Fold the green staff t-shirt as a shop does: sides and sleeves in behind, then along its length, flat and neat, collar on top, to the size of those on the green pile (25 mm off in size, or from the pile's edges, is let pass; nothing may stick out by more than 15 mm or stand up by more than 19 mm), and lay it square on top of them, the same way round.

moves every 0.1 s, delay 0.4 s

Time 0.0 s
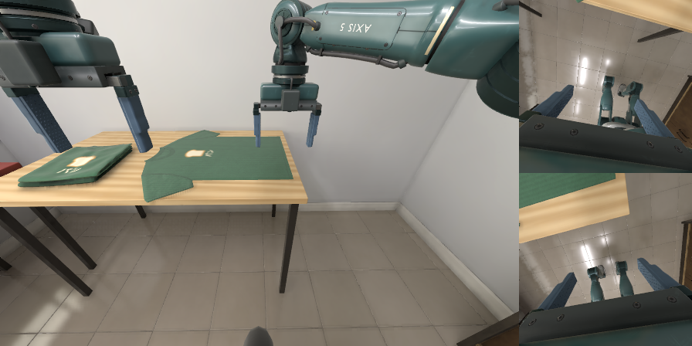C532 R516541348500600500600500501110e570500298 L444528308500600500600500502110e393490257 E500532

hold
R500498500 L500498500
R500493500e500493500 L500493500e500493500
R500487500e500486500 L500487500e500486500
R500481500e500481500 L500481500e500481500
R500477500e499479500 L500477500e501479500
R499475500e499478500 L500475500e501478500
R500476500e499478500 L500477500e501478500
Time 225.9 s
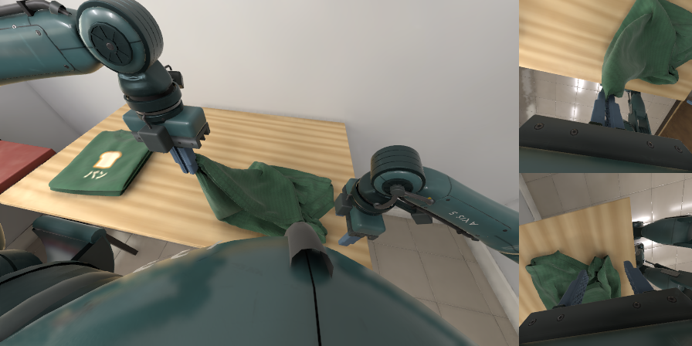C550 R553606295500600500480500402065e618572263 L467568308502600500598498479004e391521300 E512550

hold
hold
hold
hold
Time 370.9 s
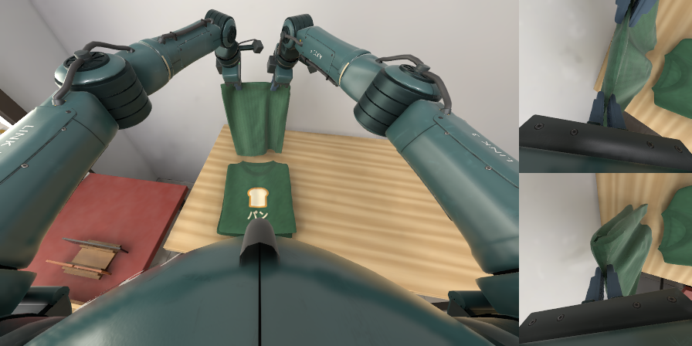C550 R514571414481583553500554416007e552534315 L487571411511583554500554416007e446531314 E500550

hold
hold
R500501498 L500501498
R500502496 L500502496
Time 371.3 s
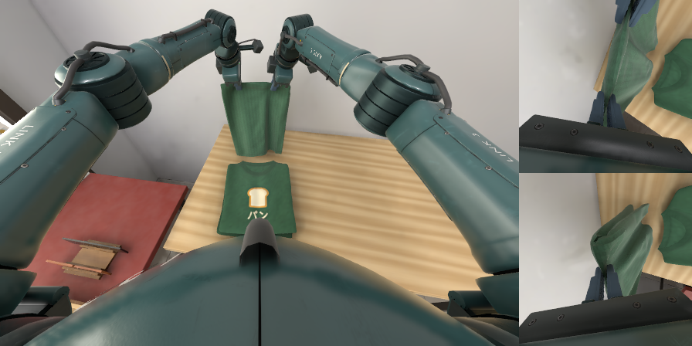C550 R514571413481583553500554416007e552534315 L487571411511583554500554416007e447531314 E500550

R500502494 L500502494
R500502493 L500502493
R500503492 L500502492
R500503491 L500503492
R500503490 L500504491
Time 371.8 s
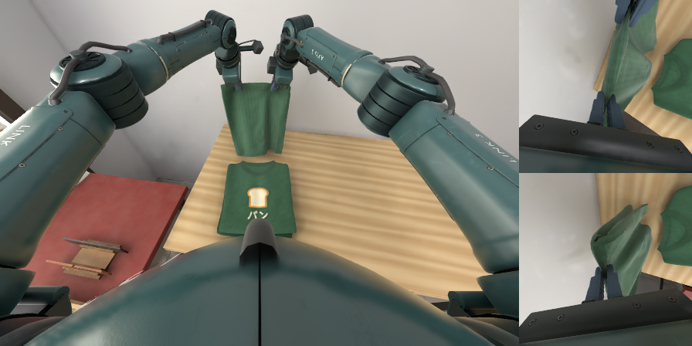C550 R514572413481583553500554416007e555535315 L487571410511583554500554416007e445531314 E500550

R500503489 L500504490
R500504489 L500504489e486497498
R500504488 L500503488e487494498
R500504487 L500503487e487496498
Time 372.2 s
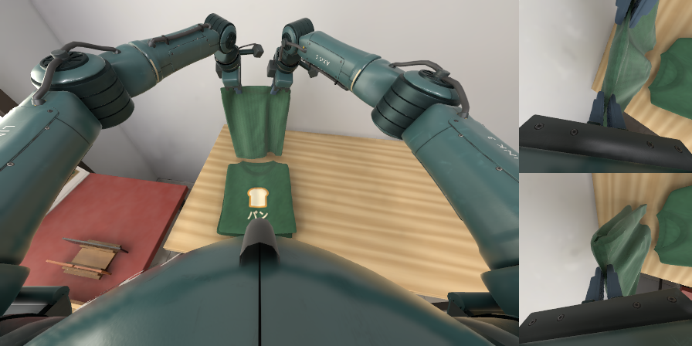C550 R514573409481583553500554416007e562536315 L487572407511583554500554416007e439530314 E500550

R500504486 L500504486
R500504485499500500500 L500504486
R500504485 L500504486499500500500
R500504484 L501504485
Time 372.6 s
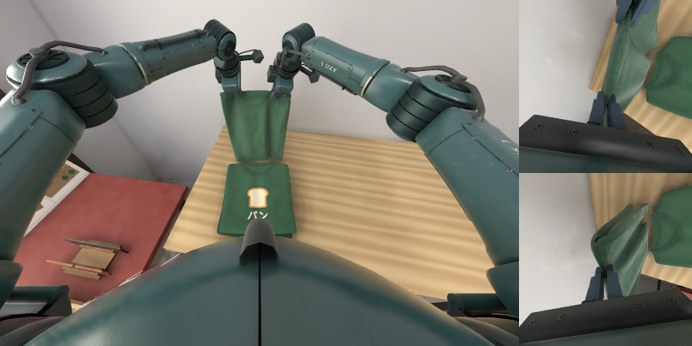C550 R514575405481582553500554416007e568538315 L487574402511583554500555416007e433529313 E500550

R501504484499499500500 L501505484
R500505484 L500505484
R500506484 L500506484499500500500
R500507484 L500507484
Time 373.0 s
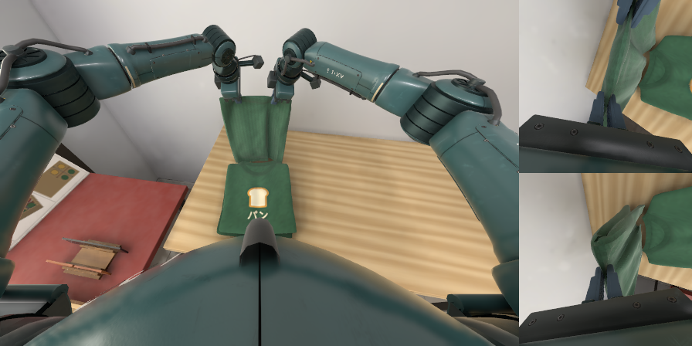C550 R514577398481583553500554416007e575538314 L487576395511584554500554416007e427529312 E500550

R500507483499500500500 L501508484
R500508483 L500508484
R500508484 L500508484
R500509484 L500509484499500500500
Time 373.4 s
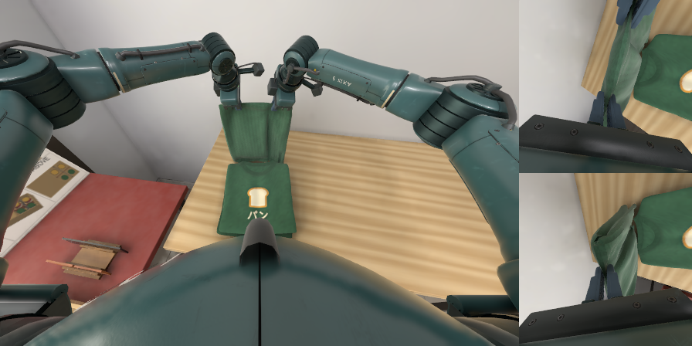C550 R514579391481583552501553415007e580540312 L487578388511584553500553415007e422529311 E500550

R500510483 L501510484
R500510483499500500500 L501510484e495498498
R500510484 L500510484e495498498
R500510485 L500509484e494502498
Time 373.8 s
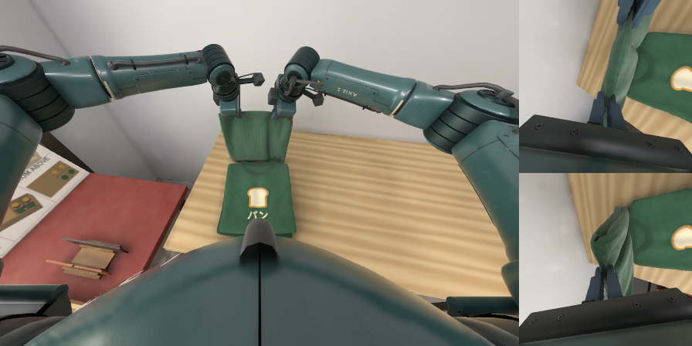C550 R514582384481584551501552415007e585541311 L487581382511584553500553415007e418530309 E500550

R500510484 L500511484
R500510484 L500511485
R500511484 L500511485499500500500
R500510485 L501510485
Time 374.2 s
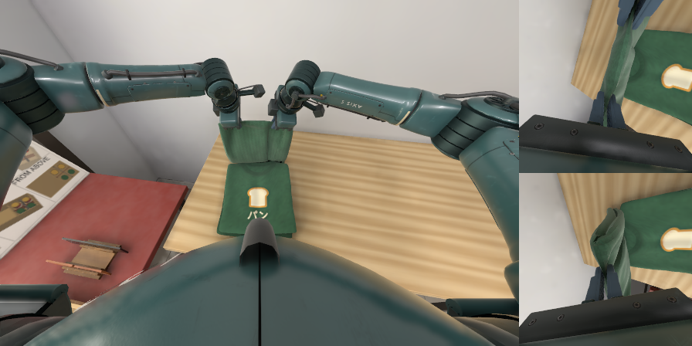C550 R514587376481584551501552414007e589543309 L487586374511585552500552415007e415530308 E500550

R500510486 L501511486
R500510487 L500511487
R500510487499500500500 L500510487
R500509487 L500509487
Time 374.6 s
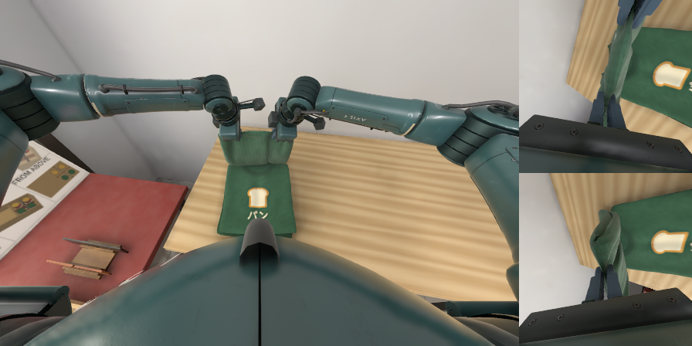C550 R514592369481584551501552414007e592546308 L487591367511585552500552415007e412532307 E500550

R500510487 L500510487
R500510488 L500510489500499501500
R500509489 L500509490
R500508490 L500508490
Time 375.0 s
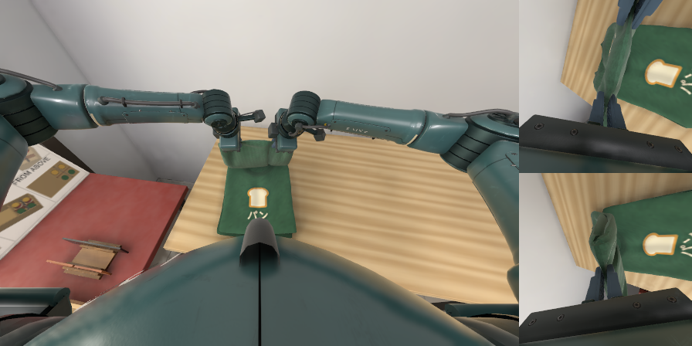C550 R515596363481584550500551414007e594548306 L487596361511585551500552414007e411534307 E500550

R500508490 L500509490
R500508491 L500509491
R500507492 L500508492
R500507492 L500506493
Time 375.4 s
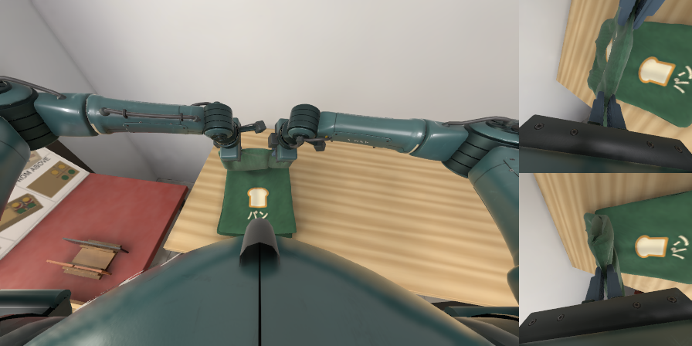C550 R514601358481585550501551414007e595550305 L487600356510585551500552414007e410536306 E500550

R500507493 L500506492
R500506494 L500506493
R500505494 L500506495e499499500
R500504495 L500505495
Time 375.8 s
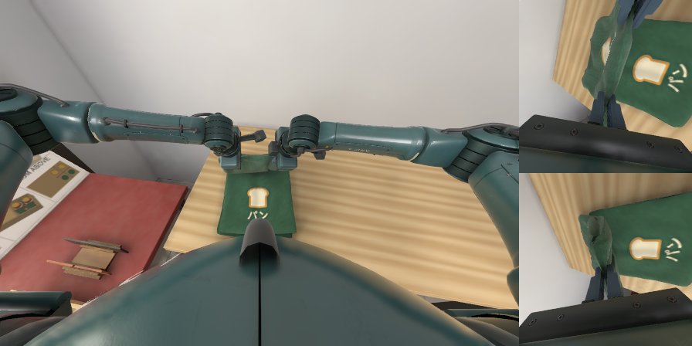C550 R515604354481584550500551414007e596552304 L487604352510585551500552414007e409538306 E500550

R500504496 L500503496
L500502498
hold
hold
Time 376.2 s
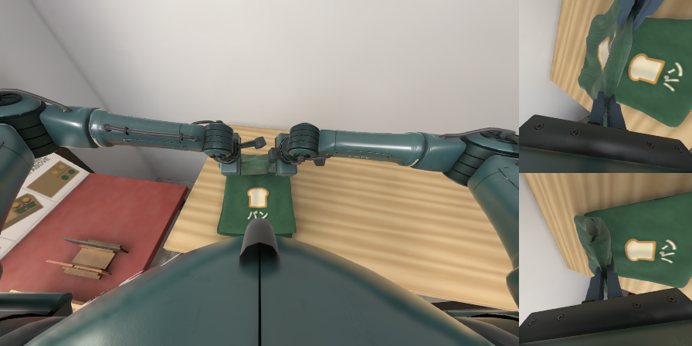C550 R515607351481585550501551414007e597554304 L487606349510585551501551414007e409539306 E500550

L500500500
hold
hold
hold
hold
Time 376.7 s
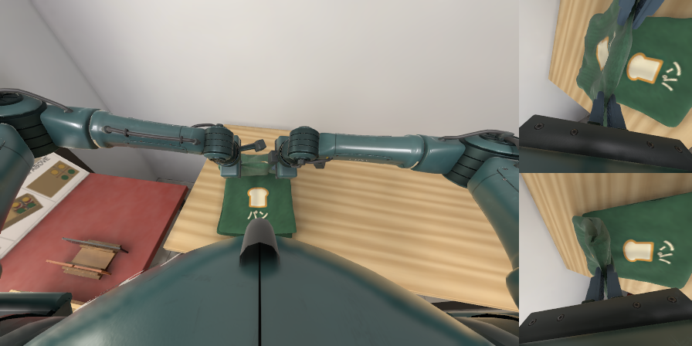C550 R514608350481585550501551414007e597555303 L487607348510585551500551414007e409539306 E500550

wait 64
R501502498 L500502498
R501503495 L500504496
R500505494500501499500 L500505494
R500506494 L500505493501500501500
R500507492 L499507492
R501507491501500499500 L500508491500500501500
R500508491 L500509491
R500509490500501499500 L500510490500499501500
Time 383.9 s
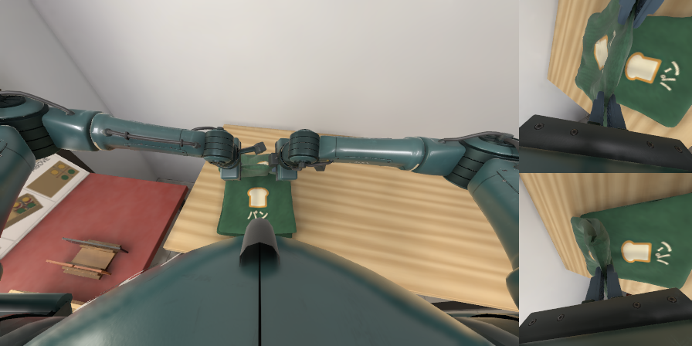C550 R515609349482585550500551414007e597555303 L487609346511585551501551414007e409540306 E500550

R500511489 L500511489
R500511488500501499500 L500511489
R500512488 L500512488500500501500
R500512488500500499500 L500513488
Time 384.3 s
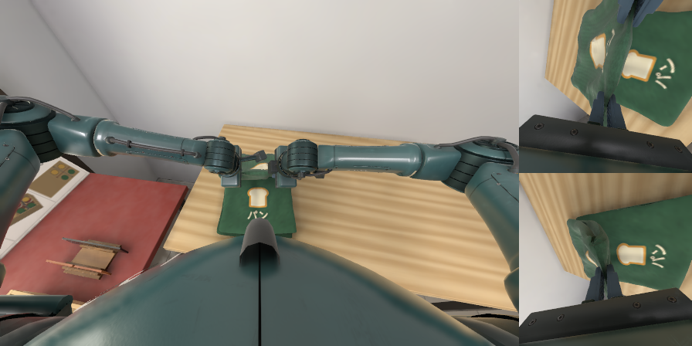C550 R515612345483584551501552414007e597557303 L487611343509585552500552414007e409542306 E500550

R501513487 L500514488500500501500
R500514487500500499500 L500514487
R500514488500501499500 L500514487500499501500
R500514488500501499500 L500514488
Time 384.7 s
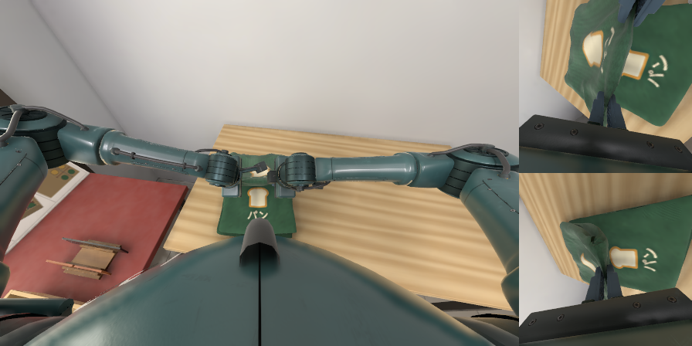C550 R515618340485585551500552414007e597561302 L487617337508585552500552414007e410546306 E500550

R500514488 L499515488
R500514488500500499500 L499515488500500501500e505508500
R500514488 L500514488
R500514488 L500514489
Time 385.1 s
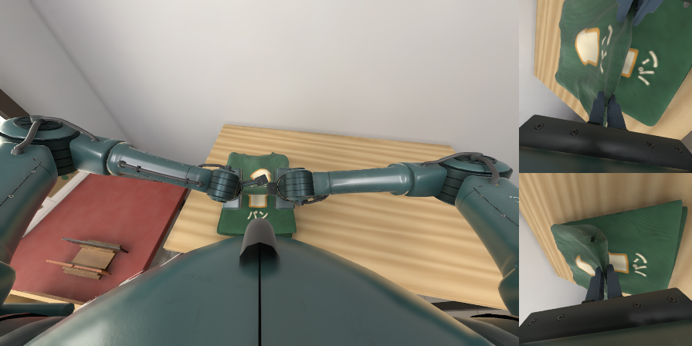C550 R515624334487585551500551414007e596565300 L487623332507585551500552414007e412550306 E500550

R500513490 L500514490
R500512490 L500513490
R500511491 L499511491
R500511491e498504499 L499510491500500501500
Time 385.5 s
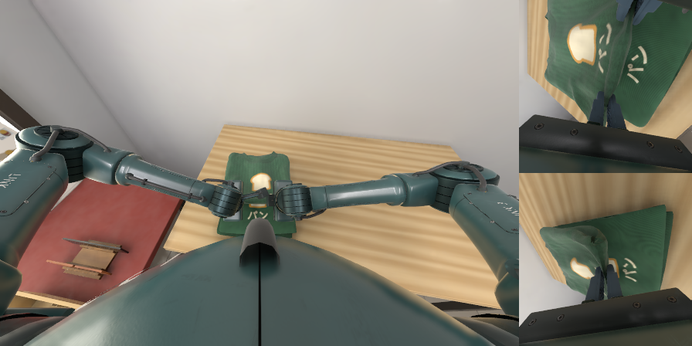C550 R515631329488585551501551414007e595569299 L487630327506586551500552414007e413555306 E500550

R500509493 L500510492
R500508494 L500509494
R500507494 L500507495
R500506495 L500506495
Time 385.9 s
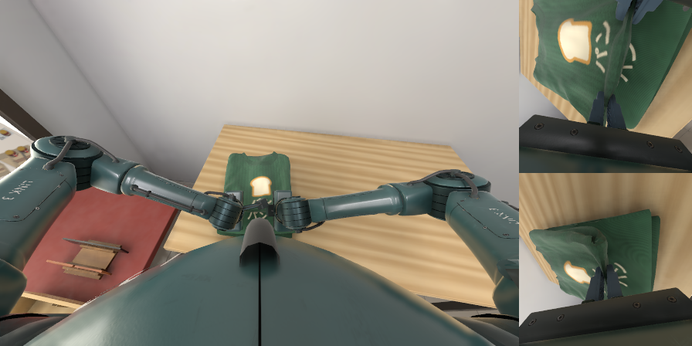C550 R515636325488585551501551414007e595573297 L487636323506586551500551414007e414559305 E500550

R500503497 L500503497
hold
hold
hold
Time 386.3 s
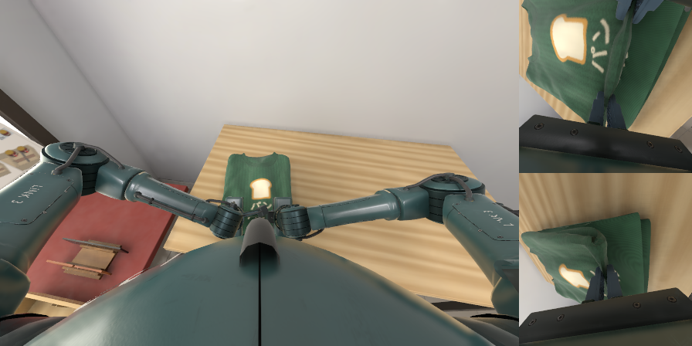C550 R515640322488585551501552414007e594574297 L487639320505586551500551414007e415562305 E500550

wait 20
R500497502 L500497502
R500494505 L500494505
R501491507 L500491506
R501490507 L500490507
R500489508 L500488509e499489503
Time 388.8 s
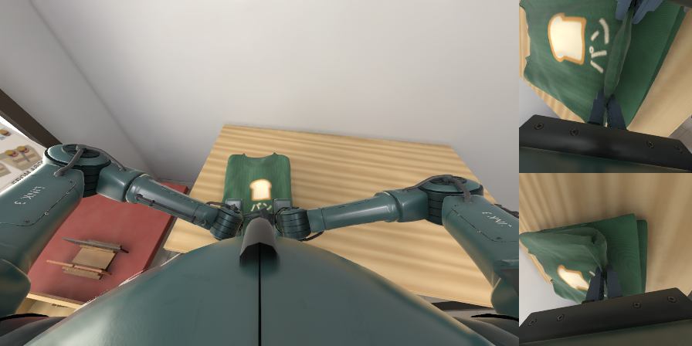C550 R515641321488585551501551414007e594575296 L487640319505586551500551414007e415563304 E500550

R500487510 L500487510e499489503
R500486511 L500486511e498490502
R500486512 L500485512e498489502
R500484513 L500484513e498487502
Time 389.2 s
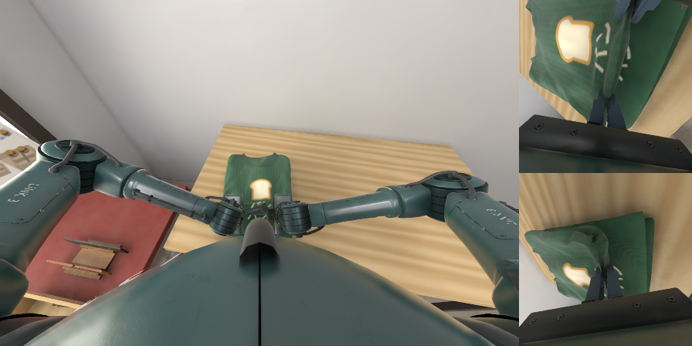C550 R515637324488585551501551414007e595573297 L487637321505586551500551414007e415561305 E500550

R500483514 L500483514501499499500e497486502
R500483515 L500482515
R500482516 L500481515
R500481516 L501481517
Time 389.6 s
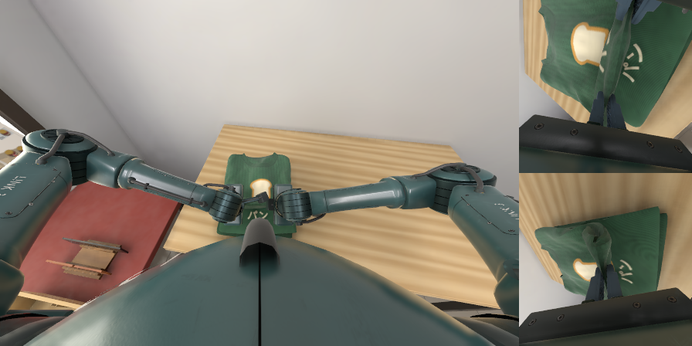C550 R515632328488585551501551414007e595569299 L487631325505586551499551414007e414555306 E500550

R500480517 L501481518
R500481518 L500480518
R500481519 L499480518500500500500
R500481520 L500480519
